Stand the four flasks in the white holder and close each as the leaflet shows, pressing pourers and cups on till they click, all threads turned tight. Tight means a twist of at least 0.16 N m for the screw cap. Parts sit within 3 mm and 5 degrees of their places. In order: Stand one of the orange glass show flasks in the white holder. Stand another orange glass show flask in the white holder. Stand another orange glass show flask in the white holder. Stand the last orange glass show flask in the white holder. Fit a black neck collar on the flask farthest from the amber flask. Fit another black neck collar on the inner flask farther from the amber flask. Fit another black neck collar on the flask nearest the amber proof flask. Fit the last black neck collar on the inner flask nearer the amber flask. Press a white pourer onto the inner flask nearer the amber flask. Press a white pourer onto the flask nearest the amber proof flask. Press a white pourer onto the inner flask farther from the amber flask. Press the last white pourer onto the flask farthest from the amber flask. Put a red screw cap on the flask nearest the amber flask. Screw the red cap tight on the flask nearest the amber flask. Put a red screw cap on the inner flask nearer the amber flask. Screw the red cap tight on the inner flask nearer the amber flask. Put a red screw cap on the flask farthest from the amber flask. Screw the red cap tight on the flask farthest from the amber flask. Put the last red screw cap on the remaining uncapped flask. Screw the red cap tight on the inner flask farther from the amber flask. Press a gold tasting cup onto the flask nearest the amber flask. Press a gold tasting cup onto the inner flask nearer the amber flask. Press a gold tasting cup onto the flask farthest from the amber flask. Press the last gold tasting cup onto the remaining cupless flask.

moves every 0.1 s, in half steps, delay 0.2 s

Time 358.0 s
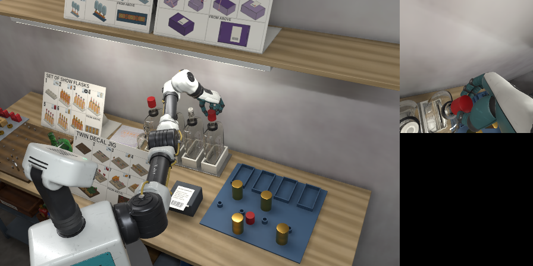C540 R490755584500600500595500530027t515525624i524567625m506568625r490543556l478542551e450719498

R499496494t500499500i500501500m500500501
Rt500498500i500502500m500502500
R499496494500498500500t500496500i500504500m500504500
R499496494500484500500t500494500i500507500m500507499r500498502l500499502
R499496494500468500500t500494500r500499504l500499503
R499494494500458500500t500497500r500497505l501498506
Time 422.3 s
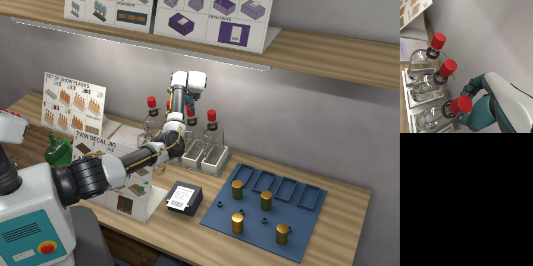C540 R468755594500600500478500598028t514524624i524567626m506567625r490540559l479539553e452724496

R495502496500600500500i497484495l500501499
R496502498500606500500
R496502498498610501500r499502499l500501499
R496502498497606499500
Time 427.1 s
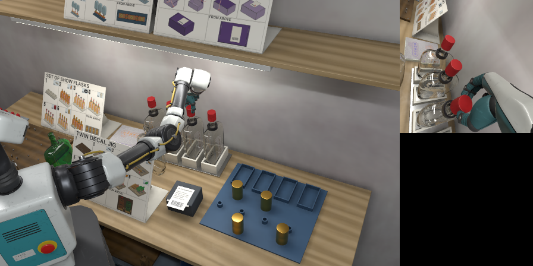C540 R468755594500600499457501590028t515526624i524569625m506568625r490540563l479540558e448718501

R497498495t502520494r500500497l500500498
R497500495t502521494m500490497r500500497l500500498
R499502494500520500500i498490497l500500498
R499502494500548500500t502524493i498488497m499489496r500501497l500501498
R497500495502568499500t503527491i498487496m499487495l500501498
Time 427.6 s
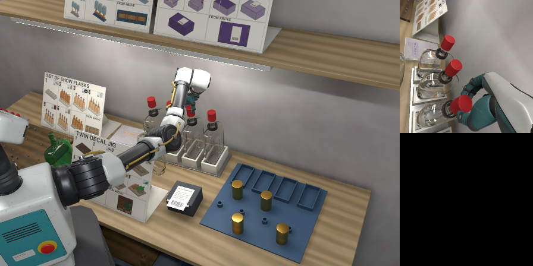C540 R468755594500600500458500591028t515525624i524568625m507568625r490540559l479540554e449718501

R497502495500580500500l500501498
R498502497500588500500r500501499l500501498
R496502498500596500500
R496502498500602500500
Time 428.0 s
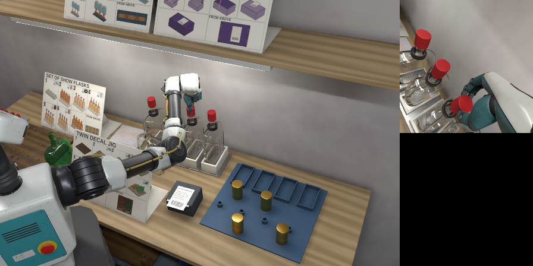C540 R468756594500600500512500599027t514526624i524568625m506568625r490541557l478541552e451729494

R496500498500592500500r499502499
R496500498499558498500
hold
hold
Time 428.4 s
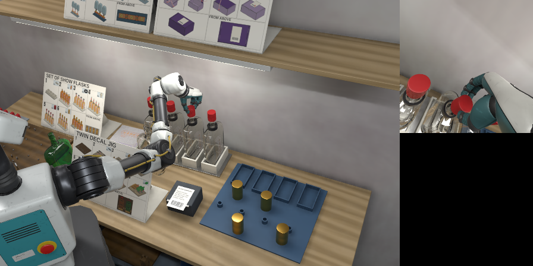C540 R468756594499600501562500579027t513526624i524568625m506568625r490542556l478542551e442733498

Rt507526491
hold
hold
R498500497500516500500
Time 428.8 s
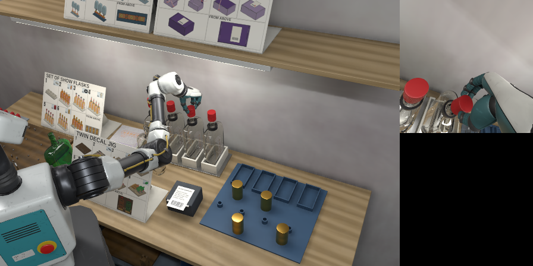C540 R468756594500600500565500576027t512526624i524568625m506568625r490543556l478542551e439733499

R498500497500532500500
R498500497500542500500t508526491
R498500497500540500500
R498500497500526500500
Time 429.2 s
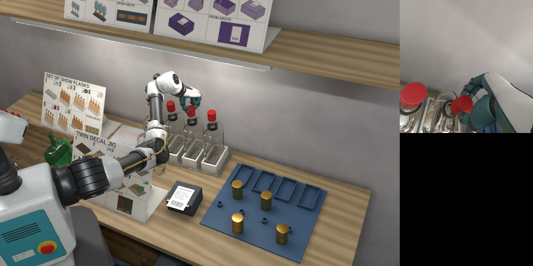C540 R468756594500600500574500567027t512526624i524568625m506569625r490543556l478542551e437732501

hold
Rt510527491
hold
hold
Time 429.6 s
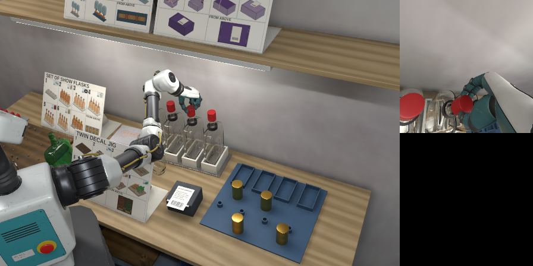C540 R468756594500600501583500556027t512526624i524567625m506569625r490543556l478542551e432731504

R499500494500510500500t511527491
R499500494500516500500
hold
hold
Rt512527491
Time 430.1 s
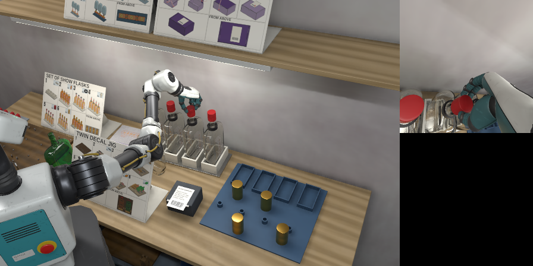C540 R468756594500600501585500552027t512526624i525568625m506569625r490543556l478542551e431730504

hold
hold
R500500496498512501500
R500500496498520501500
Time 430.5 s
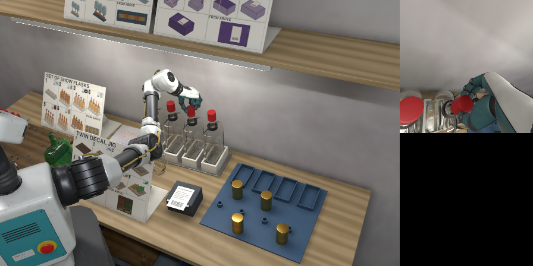C540 R468756594500600501586500551027t513526624i525568625m506569625r490543556l478542551e431730504

hold
R498500497499508498500t512527490i497487496
hold
hold
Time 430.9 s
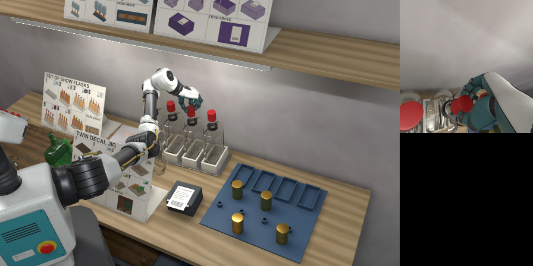C540 R468756594500600500590500544027t513526624i525568625m506568625r490543556l478542551e429728506

hold
R500500496500512500500
R499500494500518500500t513527491
R499500494500516500500
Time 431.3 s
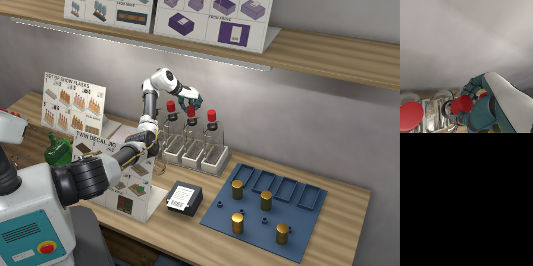C540 R468756594500600500590500544027t513526624i524568625m506568625r490543556l478542551e428728507

hold
Rt515527490
hold
hold
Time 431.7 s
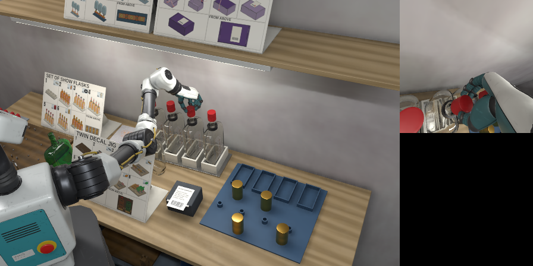C540 R468756594500600500593500537027t512526624i525568625m506568625r490543556l478542551e427727508

R500496496500490500500t509514497i498493499m499493498
R500494496500476500500t499500500i500499500m500499500
R500494496500480500500t500498500i500502500m500502500
Rt500496500i500504500m500504500
Rt501490500i500510500m500510500r500499502l500499501
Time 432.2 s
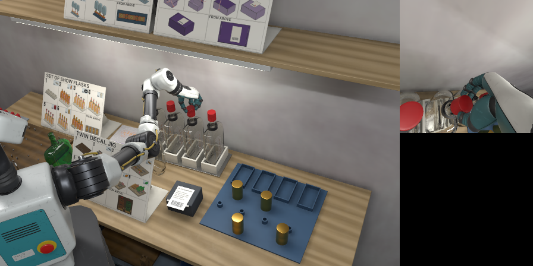C540 R468756594500600500588500547029t512524624i525568625m506569625r490543556l478542551e429728506

Rt502490500i499511500r501497503l501497503
Rt502494500i499505500m500505500r500499505l500499504
Ri499501500r500499504l501499503
Rt501501500l500501504
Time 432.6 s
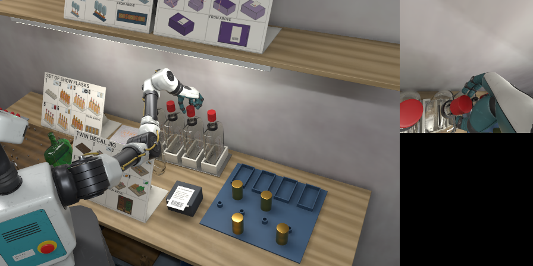C540 R468756594500600500588500548049t514515624i524579625m506578625r490541558l478540553e430729506

R500486496t501496500i500504500m500504500r500501504l501499504
R500466496r500501503l501499504
R501450495500494500500r500500502
R505448492501484502500t500499500r500500501
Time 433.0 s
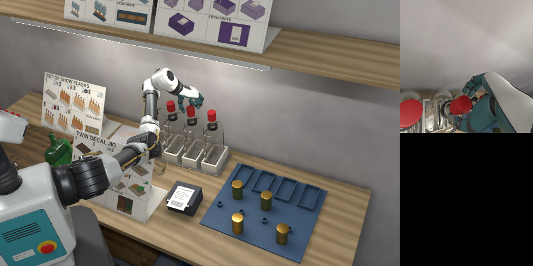C540 R468754594500600500588500548052t515513624i524580625m506581625r490541563l478539558e430729506

R507460489501472502500r500499501
R511476487500464500500
R513486487500462500500r500499501
R512492488500460500500
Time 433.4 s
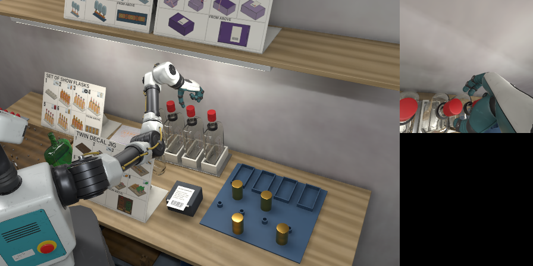C540 R469746593500600500581500559057t515511624i524582625m506582625r490541565l479539559e433727505

R510496489500460500500
R511496487502460499500
R512498486502462499500
R512498486500460500500
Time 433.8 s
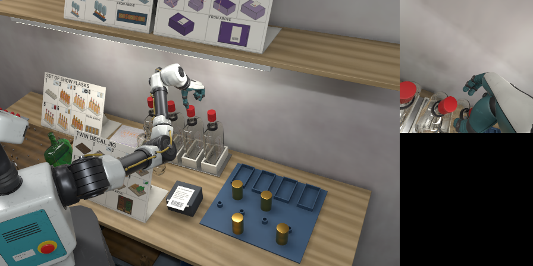C540 R472746592500600500561500579057t515511624i524582625m506582625r490540566l479539559e443729499

R512500486501460502500
R513500483501460502500
R514502480500460500500
R511502479498462501500
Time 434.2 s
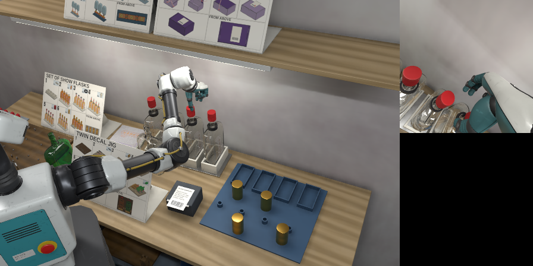C540 R475746589500600500537500593057t515511624i524582625m506582625r490540566l479539559e454727492

R510504478499462503500
R511504475499460503500
R511506472498460501500
R511508472498462501500
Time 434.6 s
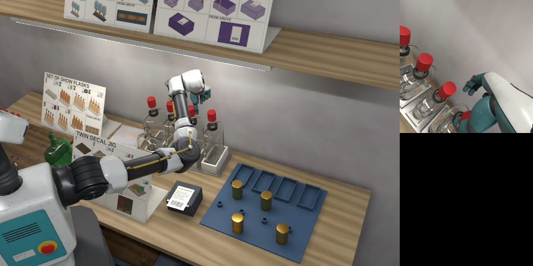C540 R477748586500600499510501599057t515511624i524582625m506582625r490540566l479539559e465721485

R512510469498462501500
R513510467501460502500
R513512464501460502500
R513514460501460502500
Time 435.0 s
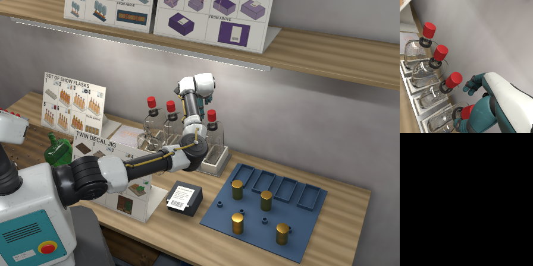C540 R480750580500600498483502599057t515511624i524582625m506582625r490540566l479539559e472714479

R515518456500460500500
R518522452500460500500
R519526447498460501500
R519530442498460501500
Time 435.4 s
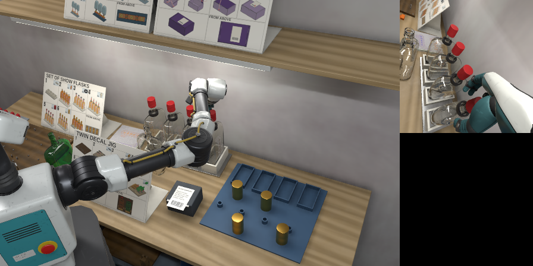C540 R484754573501600499456502590057t515511624i524582625m506582625r490540566l479539559e477704475

R519534438501460502500
R520536432501460502500
R521538427501460502500
R521540422501460502500
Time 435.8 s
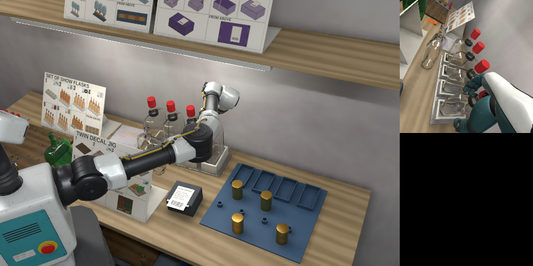C540 R489763561500600499431501572057t515511624i524582625m506582625r490540566l479539559e479697473

R521544415503460501500
R521544410502460499500
R522546405500460500500
R522548401500460500500
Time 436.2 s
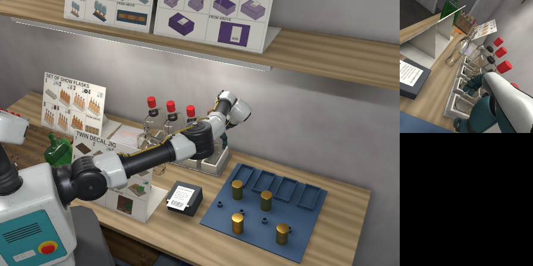C540 R494771548500600500416499553057t515511624i524582625m506582625r490540566l479539559e479695473

R522550396498460501500
R522548393499462498500
R519548391497462499500
R519546391497464499500
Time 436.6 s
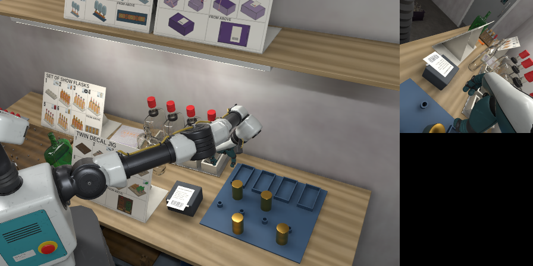C540 R500782530499600500404499528057t515511624i524582625m506582625r490540566l479539559e480696472

R516544390498464501500
R516544390500464500500
R515540393499466498500
R515540396499468498500
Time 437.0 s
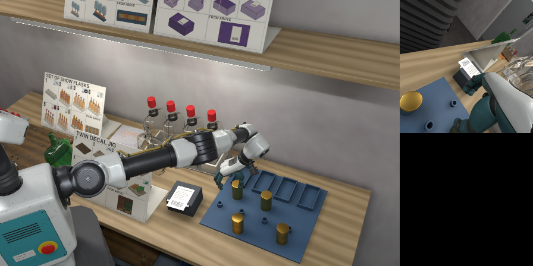C540 R506792509499600500400499504057t515511624i524582625m506582625r490540566l479539559e481700469

R510530412499472498500
R504520437500480500500
R498508462500488500500
R495500480
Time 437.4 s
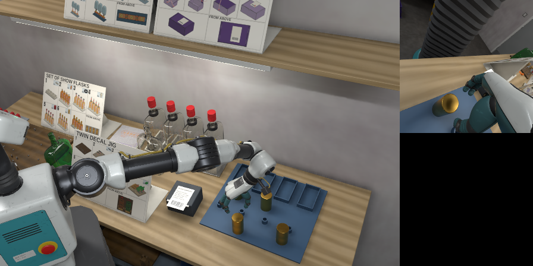C540 R510802489500600500402500482057t515511624i524582625m506582625r490540566l479539559e482703464

R494496490499498498500
hold
hold
hold
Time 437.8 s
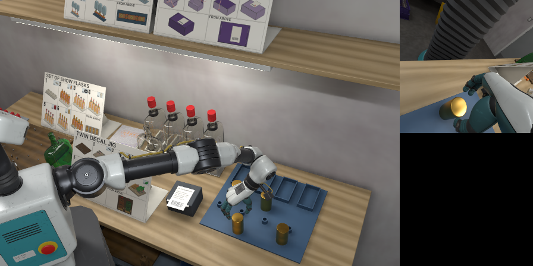C540 R510803486500600500402500479057t515511624i524582625m506582625r490540566l479539559e482703463

hold
hold
R491490501
R489490502
R488490500
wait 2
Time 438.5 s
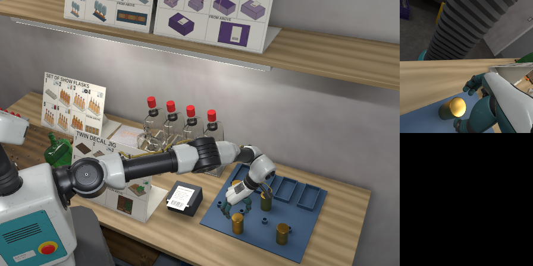C540 R510802487500600500402500479057t515511624i524582625m506582625r490540566l479539559e482702464

hold
R493506497
R495520499
R493536497
